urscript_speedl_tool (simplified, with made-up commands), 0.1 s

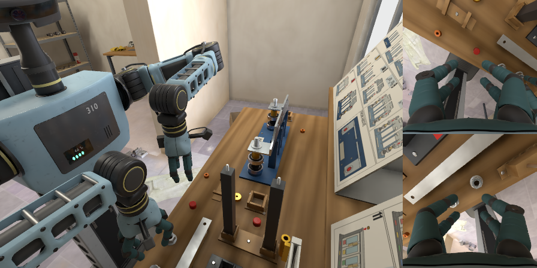R -165 466 273, 0 100 1, -86 0 -50, 40, tips 19 -28 131, 19 28 131, -19 28 131, -19 -27 131. L -91 409 444, 0 100 1, 7 1 -100, 40, tips 18 28 131, 19 -28 132, -19 -28 131, -19 28 131. Base. Camera 543, -5 55 83, 100 10 0

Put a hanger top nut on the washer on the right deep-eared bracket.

right: speedl(in_tool([0.000, 0.000, 0.000, 0.00, 0.00, 0.00]), a=5)
right: rq_move(163)
right: set_thumb([0.000, 0.000, 0.000])
right: set_index([0.000, 0.000, 0.000])
right: set_middle([0.000, 0.000, 0.000])
right: set_ring([0.000, 0.000, 0.000])
left: speedl(in_tool([0.000, 0.000, 0.000, 0.00, 0.00, 0.00]), a=5)
left: rq_move(164)
left: set_thumb([0.000, 0.000, 0.000])
left: set_index([0.000, 0.000, 0.000])
left: set_middle([0.000, 0.000, 0.000])
left: set_ring([0.000, 0.000, 0.000])
set_base([0.000, -0.101, 0.00])
